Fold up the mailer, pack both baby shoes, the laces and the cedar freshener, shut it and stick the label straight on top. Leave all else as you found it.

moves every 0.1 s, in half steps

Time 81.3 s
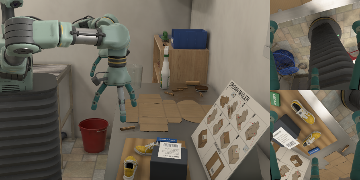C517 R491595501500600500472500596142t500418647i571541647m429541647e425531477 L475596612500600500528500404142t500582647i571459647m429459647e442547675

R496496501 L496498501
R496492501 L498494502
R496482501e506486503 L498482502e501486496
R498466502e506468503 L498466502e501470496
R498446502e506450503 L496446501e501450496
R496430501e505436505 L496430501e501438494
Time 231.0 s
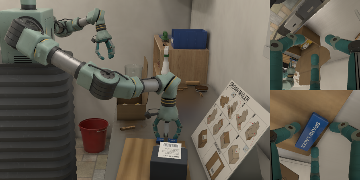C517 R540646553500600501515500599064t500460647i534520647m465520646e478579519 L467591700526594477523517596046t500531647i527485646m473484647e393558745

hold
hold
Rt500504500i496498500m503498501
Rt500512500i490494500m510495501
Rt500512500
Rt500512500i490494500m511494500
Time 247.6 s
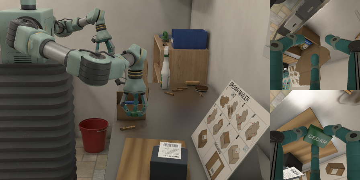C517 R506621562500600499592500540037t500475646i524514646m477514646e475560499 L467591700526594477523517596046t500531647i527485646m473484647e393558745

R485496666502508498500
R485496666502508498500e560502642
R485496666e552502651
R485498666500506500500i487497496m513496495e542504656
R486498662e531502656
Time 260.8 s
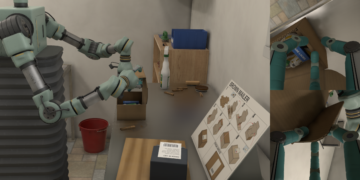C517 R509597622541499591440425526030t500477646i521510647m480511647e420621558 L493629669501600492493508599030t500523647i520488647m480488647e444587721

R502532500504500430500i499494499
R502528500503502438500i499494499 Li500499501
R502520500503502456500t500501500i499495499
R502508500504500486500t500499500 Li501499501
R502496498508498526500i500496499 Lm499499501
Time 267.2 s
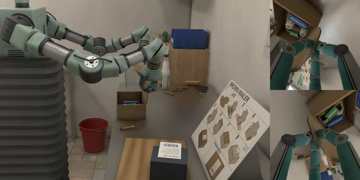C517 R521609604492587548451455574000t500494645i508505646m495502645e462573551 L516610678499587451539545580000t500506645i508495646m495497645e451579715

R464498497501548494500e458548445 L465494493501452496500
R466496499501552496500e462542456 L465494491498448498500
R469496503500552498500 L469496491498446498500
R473496508500554500500 L473498490498446500500
R472498510502554500500 L475498488498446500500
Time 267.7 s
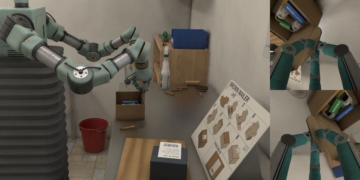C517 R516609604511588547478456587000t500494645i509504646m495502645e454581540 L511609676517587454510545589000t500506645i509496646m495497645e442589723

R472498514502554500500 L476496486498448500500e473532508
R472498514502552500500 L474496484498448500500e475530502
R473496516502552500500 L474496482498448500500e480526497
R475496519500552500500 L477496480498446500500e484522496
R477498521500554500500 L479498479500446500500e489518492
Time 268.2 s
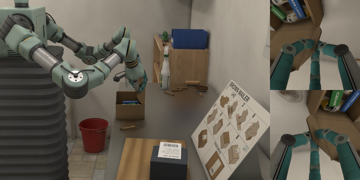C517 R512609605525587542507455589000t500494645i509504646m495502645e449584535 L508609674531587462481545587000t500506645i508496646m495498645e436595725

R478498523500554500500 L481498477500446500500e496514489
R480498523502554500500 L481498475500448500500e500512484
R480498523502552500500 L483496475498448500500e503508480
R482498526502552500500 L485496476498448500500e507506477
R484498526500552500500 L488496474498446500500e512502472
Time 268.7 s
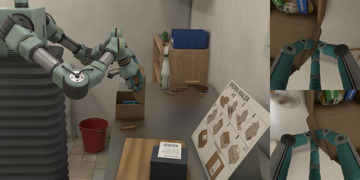C517 R509609609540587529541455579000t500494645i508504646m495502645e450585537 L505609670544587476449546573000t500506645i508496646m495498645e435597723

R486498528500554500500 L488496474500446500500e517500466
R488498528500554500500 L490496472500446500500
R490498529500554500500 L492496473500448500500
R492498527500552498500 L494496473498448500500
R488502527501550492500 L490500474499450494500
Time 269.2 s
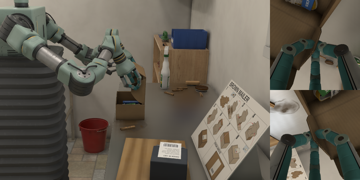C517 R507609613548587514566454559000t500494645i508504646m495502645e454584544 L504609665549587493426546550000t500506645i508495646m494498645e438597717

R482508524502546484500 L483504475498454484500
R473516518502536472500 L475514480500464472500
R464524513504524462500 L466522485500478460500
R459530506503510454500 L461528492501490454500
R460536500501500450500 L460532496503500450500
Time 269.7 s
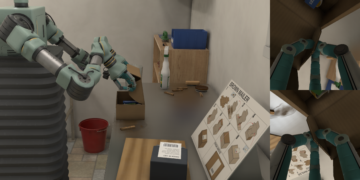C517 R503612616564577505567441544000t500494645i508504646m495502645e452590548 L500612663565576504428560535000t500506645i508495646m494498645e434604713

R462540496500494447500 L462536500506506448500
R464542495498490447500 L464538501506510446500
R468546495498490447500 L467540503508510447500
R471548494496490447500 L471542504508510447500e446506563
R478540497496490457500 L478534501506510456500
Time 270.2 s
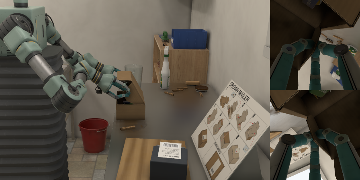C517 R497619615587549508541421546000t500494645i508505646m495502645e440600541 L494619663587549504454579541000t500506645i508495646m494498645e420609724

R484528498 L486520500
R492514499498496488500 L492506499
R496508499499498496500
hold
hold
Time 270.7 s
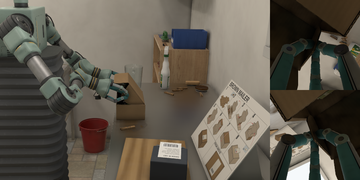C517 R495621614592538510529417547000t500494645i508505646m495502645e437602539 L492622663592539502465583543000t500506645i508495646m494498645e417609728

hold
Lt500480487i472516478m524513480
L498496500t500494497i491505495m508504495
Lt500501500i501500500m499500500
Lt500502500i502499500m498499500
Lt500503499i502498499m497498499
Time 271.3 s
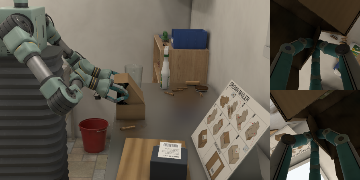C517 R495621614592538510529417547000t500494645i508505646m495502645e436602539 L492622663592539501465583543004t500509646i511495647m492497645e417609728

Lt500503499i502498499m497497500
Lt500514500i510493500m488492501
Lt500525500i517490500m479486501
Lt500535498i522487500m469480499
Lt500535497i520489500m476485500
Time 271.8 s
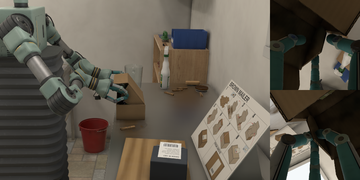C517 R495622614592538510529417547000t500494645i508505646m495502645e436602539 L492622663592538501465583543046t500534646i525486647m474485646e417609728

Lt500521498m487492500
Lt500510501i507496500m497498501
L496502499t500502502
L496496499t500496502
L492496501t500495502m501501500
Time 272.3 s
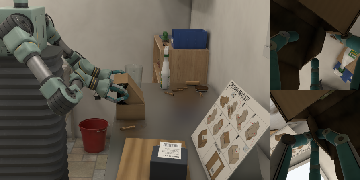C517 R495622614592538510529417547000t500494645i508505646m495502645e436602539 L492622663592539501465583544078t500551646i538478647m461478647e417609728

L477500505496504499500t500494502
L460504508494508501500t500493501
L445506514485512506500t500493500
L442502522480512513500t500495500
L450490537474512524500t500496500e474454577
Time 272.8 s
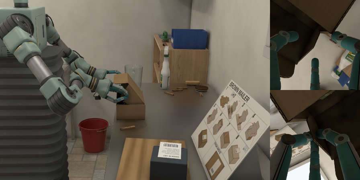C517 R495622614592538510529417547000t500494645i508505646m495502645e436602539 L484623665591542493464585539072t500543647i538478647m461478646e412608734

L462476551470510536500t500499500e488428591
L478456565469510546500t500501499e505396604
L492440570468508552500e518368608
L502422565469506558500e537348594
L510412554472502563500t500501500e548344572
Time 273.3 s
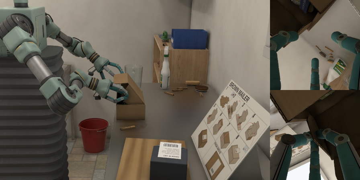C517 R495622615592538510529417548000t500494645i508505646m495502645e436602539 L481615677573565477440576525072t500544646i538478647m461478646e412589753

L515404533476496569500
L519404509481490572500
L521402483487484577500
L520404459492480582500
L526414433500478581500
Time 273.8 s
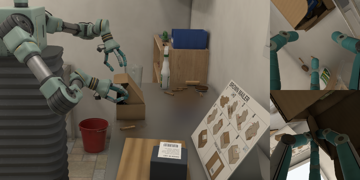C517 R495622615592538510529417548000t500494645i508505646m495502645e436602539 L484599678541587473412545512072t500544646i538478647m461478646e429563755

L536438408509478576500
L545466387516480567500
L551492372521484562500
L552510368524486554500
R500500500 L547522376525488548500
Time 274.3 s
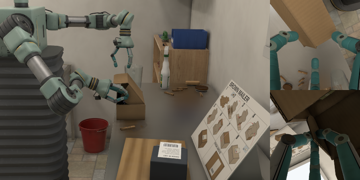C517 R495622615592538510529417548000t500494645i508505646m495502645e436602539 L492593658499599484400499501072t500544646i538478647m461478646e455545726

L537534390524490540500
L522546406524494530500
L508550430519498521500e521522370
L502544458
L498534484
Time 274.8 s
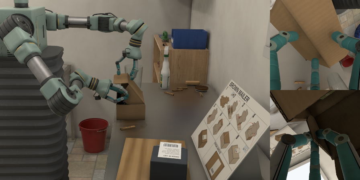C517 R495622614592539511529417547000t500494645i508505646m495502645e436602539 L497602640478598499403478495072t500544646i538478647m461478646e464544696

L498526498
L497518504
L498512502
hold
hold
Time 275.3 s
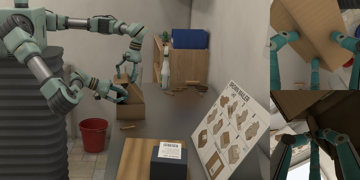C517 R495622614592539510529417548000t500494645i508504646m495502645e436602539 L497606639478598499403478495072t500544646i538478647m461478646e464546694

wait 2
Rt500522484i468482471m529484473
Rt500499497i490495491m507497493 Lm501500500
Rt500470502i523514501m474516502
Rt500457502i537522501m459524502
R498496502t500456502i541525501m458526503
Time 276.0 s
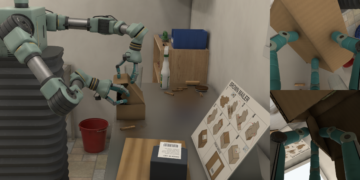C517 R496622614592539510530417548019t500480646i515509645m487507645e437602539 L497606639478598499403478495072t500544646i538478647m462478646e464547694

Rt500475499i524514499m475515500
Rt500491499i509505499
Rt500499500m498501500
R496496501 Li500501500
Rt500501500i499500500
R484498502
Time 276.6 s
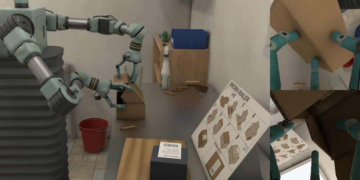C517 R495622614592539510530417548091t500447647i546527646m454527647e437602539 L497606639478598499403478495072t500544646i538478647m462478646e464547694

R463502503504500501500e486510500
R446506498510500503500e475512490
R439506491515496508500e472504472
R443498475522494517500e476482446
R454488459524492530500
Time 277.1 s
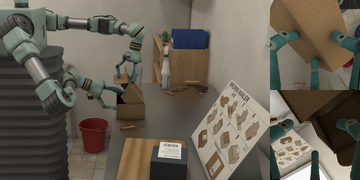C517 R486623613589543515534416542090t500447646i546527646m454527647e432604535 L497606639478598499403478495072t500544646i538478647m462477646e464547694

R470470445528490541500 Lm500501500
R488450433527490551500 Li500502500
R507442424524488556500
R533442416519484563500
R555452413514480567500 Li500501500
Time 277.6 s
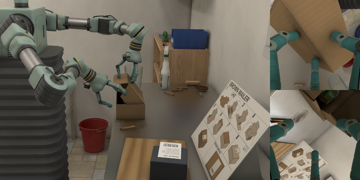C517 R486616599567568530559427534090t500447646i546527646m454527647e432584515 L497606639478598499403478495072t500544646i538478647m462478646e464547694

R581470429510480566500
R600490454509480560500
R613516487508482554500 Lm500501501
R622538508507484548500
R620548520506486543500
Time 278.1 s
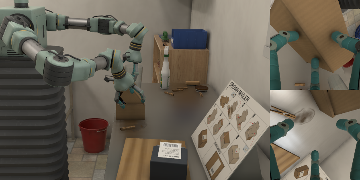C517 R506618592532586540579452539090t500447646i546527646m454527647e440566513 L497606639478598499403478495072t500544646i538479647m462478647e464547694

R616554523504488539500 Li500499500
R594556536503490535500 Li500499500
R573560551502490531500 Lm499500500
R549564568500492528500
R534566574498494524500
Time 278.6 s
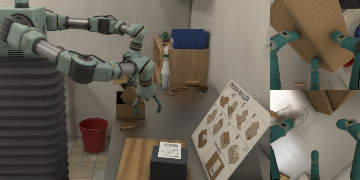C517 R522630601508590543585471545090t500447646i546527646m454527647e456569535 L497606639478598499403478495072t500544646i538478647m462478647e464546694

R514566567
R499562550499498510500
R483546532 Lm499501499
R475528517
R476512509
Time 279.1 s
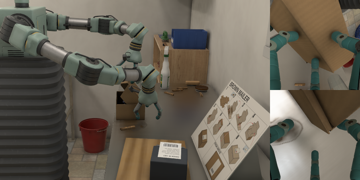C517 R522641609502590543586476546090t500447646i546527646m454527647e460574548 L497606639478598499403478495072t500544646i538478647m461478646e464546694

hold
hold
Lm501501500
hold
Ri500499500
hold
Lm501500501
R498496502
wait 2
L493504503500500488500
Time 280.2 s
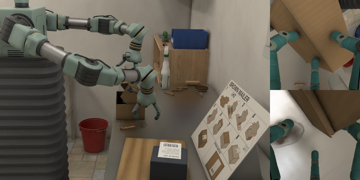C517 R521641609502590543586476546090t500447646i546527646m454527647e460575547 L497606639478598499403478495072t500544646i538478647m462478647e464546694

L491508503502500476500m501501500
L491514503501500466500
L491518503501500464500
L493520503499500465500
L496524501500500470500
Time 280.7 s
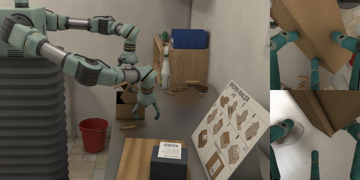C517 R521641609502590543586476546090t500447646i546526646m454527647e460575547 L497608639495600500400495495072t500544646i538478647m462478647e463548701

L500526502500500474500
L500530502501500478500m500501499
L497532504501500478500t500500501
L495534503502500476500m499500500
L488534502500500470500t500499501e492540515
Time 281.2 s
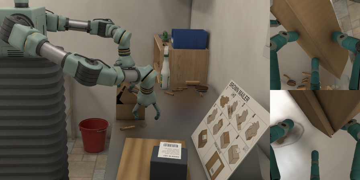C517 R521641609502590543586476546090t500447646i546526646m454527647e460575547 L497614639513599501401513495072t500545647i538478647m463479646e462552704

L484534502501500466500e489544519
L480530501499500464500t500497500
L477528503499500464500
L475524502502500462500
R498498502 L473524502501500466500
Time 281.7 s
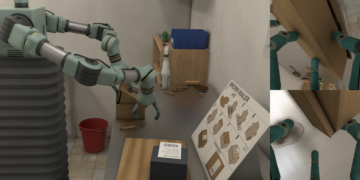C517 R521641609502590542586476546090t500447646i546527646m454527647e460575547 L494620639535594501406535496073t500545647i538478647m462477647e460559707

L476518500501500482500t500497499
L482514501500500502500
L484512500499500522500
L484516500499500532500i500503500
L484520500499500536500t500501500m500504499
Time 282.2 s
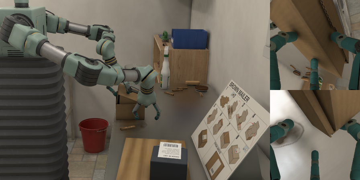C517 R521641610502590543586476546090t500447646i546526646m454527647e460575547 L491623639536593502407536496073t500542646i538476647m462476647e460561708

L486522500499500536500i500504500
L486524502499500534500
L488524502500500530500i500504500m501503500
L490520501498500524500
L494516501499500518500m500500501
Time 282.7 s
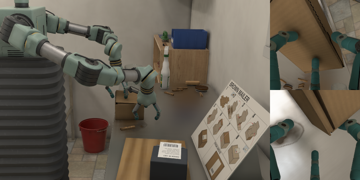C517 R521641609502590542586476546090t500447646i546526646m454527647e460575547 L488628639517599501401517496072t500543646i539477647m462479646e460562706

L496510501498500512500
R498494502 L496508501i499502500m500499500
R504488499 Lm500499500
R509474493 L498500502i499499500
R511446479 L498484502
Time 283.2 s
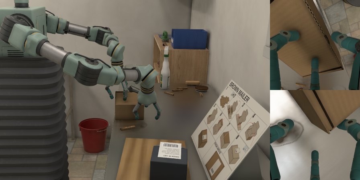C517 R521641609502590543586476546090t500447646i546526646m454527647e460574548 L488630639510599500401510496071t500543646i538480647m462478646e460563706

R506416462 L499462508i500498500
R493394450498502498500 L498434530496506497500
R471384447499502496500e485438425 L493412558491512493500
R440386453499502492500e468440404 L490400583485518490500
R411390460501502490500e451444392 L488394597482520487500
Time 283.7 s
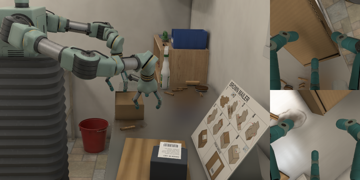C517 R520622600505591542586475545090t500447646i546526646m454527647e458564536 L488618645512599496401512500072t500543646i538478646m462478646e458556715

R390394465502502488500 L487392603482522487500
R382396466502502488500 L487396599482522487500
R382396466502502488500 L489422571
R388404467499502490500 L494454542493510495500
R417430475
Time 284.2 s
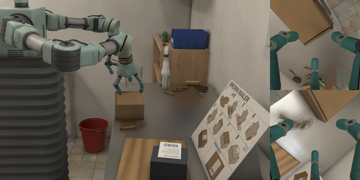C517 R499602593513590542584467543090t500447646i546526646m454527647e445554514 L486601662519597484403520510072t500543646i538478646m462478646e449549736

R452460485
hold
hold
R497496504
hold
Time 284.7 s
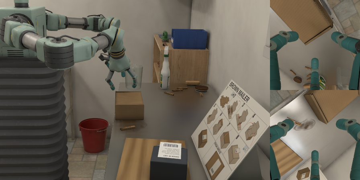C517 R493597591514590542584466543090t500447646i546526646m454527647e442551510 L486601662518597483403520511072t500543646i538478646m462478646e448549737

hold
R496496501500500498500
hold
hold
hold
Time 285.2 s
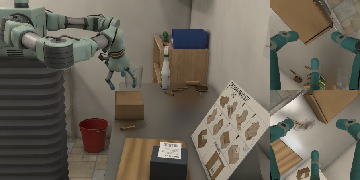C517 R493597591515589542583466543090t500447646i546526646m454527647e442551510 L486601662519597483403521511072t500543646i538478646m462478646e448549737

R515496466492498497500t500504500i496498500m503498500 L497498532e485512520
R533496426483494493500t500512500i489494500m510494500 L495498562
R554494385463490488500t500512500m510494500 L495498590
R562494366444484484500t500512500i490494500m510494500 L491496600
R566494356426478479500t500512500i490494500m511494500 L493496602
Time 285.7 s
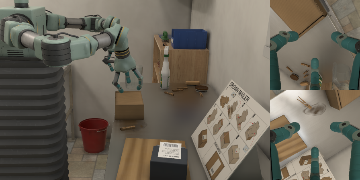C517 R501597574519595526578470554064t500461646i535520647m464520647e440548509 L485601674519597483403521511072t500543646i538478646m462478646e442550745

R568496354412474477500t500512500i490494500m511494500 L493498598
R570496357404472480500t500512500i490494500m511494500 L495498572
R570498359400472481500t500512500i490494500m511494500
R570504359399474487500t500503499i496498499m505497498
R570512355401476489500t500513495i484491493m517490492
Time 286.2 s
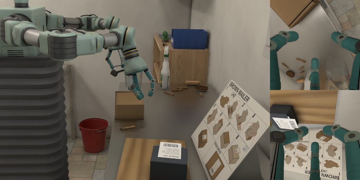C517 R514597548531592476565498576034t500476646i523513646m478513647e445544513 L484601686519597483403521511072t500543646i538478646m462478646e434550753

R565536360408480494500t500503500i496498500m504498500
R557562373420482496500t500510497i488493495m512493495
R542580407439488499500t500497503i504502504m496502504
R525584441462492498500t500505498i493496497m507496497
R512562473480494499500t500495502i505503503m494503503
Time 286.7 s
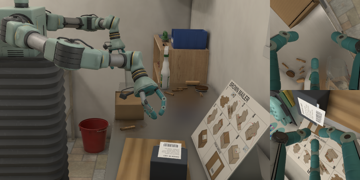C517 R526608524537570439557535575018t500482645i515508645m486508645e448553518 L485601685519597483403521511072t500543646i538478646m462478646e434550753

hold
Rt500495502
hold
hold
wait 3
R498498500 L498500502
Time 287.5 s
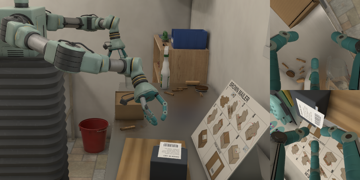C517 R527613522539567437556537574025t500479646i518510646m482510646e449556518 L485601685519597483403521511072t500543646i538478646m462478646e434550753

hold
R498498500
hold
hold
R501524504481502489500
R505552507463502478500
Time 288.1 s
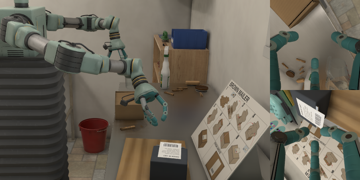C517 R527614522540564434557539572025t500479646i518510646m482510646e449556519 L485601686519597483403521511072t500543646i538478646m462478646e434550753

R508578511448502470500
R511582508443500465500e532590584 L500498500
R515576494446500466500
R517564478454498471500
R519540466469498479500
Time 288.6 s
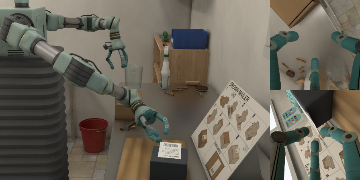C517 R531628521548531418566548558026t500479646i518510646m482510646e454572532 L485601686518597483403520511072t500543646i538478646m462478646e434550753

R519520464
R519504464
R517498464
R517496464
R517496466
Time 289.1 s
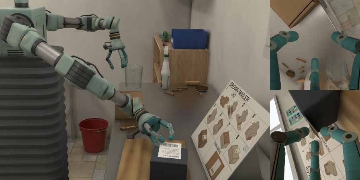C517 R535630514550523417568549555026t500479646i518510646m482510646e454575536 L485601685519597483403521511072t500543646i538478646m462478646e434550753

R512496475
hold
hold
hold
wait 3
Rt500504500i497498500m503499500
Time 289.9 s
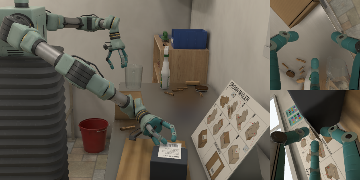C517 R537630511551523417568549555025t500479646i518510646m482510646e455575536 L485601685519597483403521511072t500543646i538478646m462478646e434550753

hold
Rt500505500i496498500m503498500
Rt500505500i496498500m503498500
Rt500504500i496498500m503498500
Rt500504500i496498500m503498500
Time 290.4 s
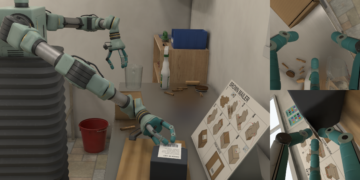C517 R537630511551523417568549555013t500486646i513507646m487508646e455575536 L485601685519597483403521511072t500543646i538478646m462478646e434550753

Rt500504500i496498500m504498500
Rt500504500i496498500
Rt500505500i496498500m504498500
Rt500505500i496498500m504498500
Rt500505500i496497500m504498500
